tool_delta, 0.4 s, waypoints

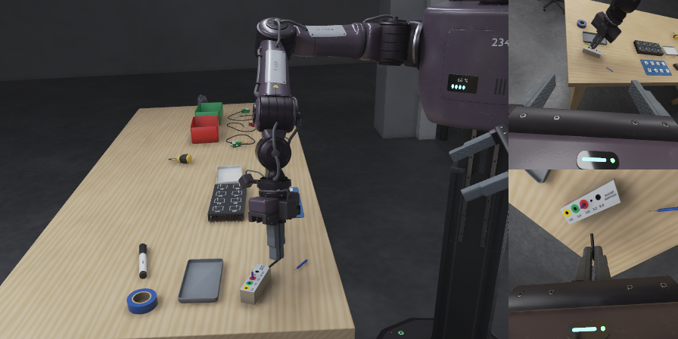R 20 544 857, -1 96 -28, 67 21 71, 4. L 339 337 756, -82 51 24, 18 -17 97, 110. Camera 647, -2 38 92, 100 5 0

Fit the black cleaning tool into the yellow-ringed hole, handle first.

R537460502492438527496 L500500501
